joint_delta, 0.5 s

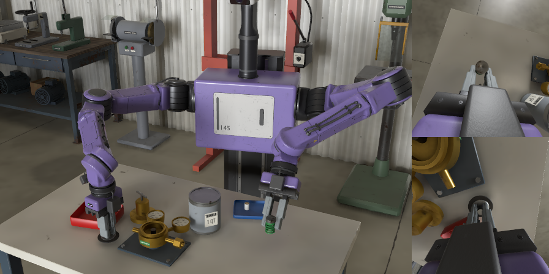R joints 99 48 74 81 -53 -98 -9, 582 -290 841, 0 0 -100, 94 -34 0, 12. L joints 131 45 47 119 54 55 -121, 566 157 924, 64 -11 -76, -16 -99 0, 23. Torso joints 656. Base. Camera 1606 274 1607, -89 -24 -39, -26 97 -2

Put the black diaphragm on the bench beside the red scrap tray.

R482498499496482522490488 L498499500499498499501477 B500500500
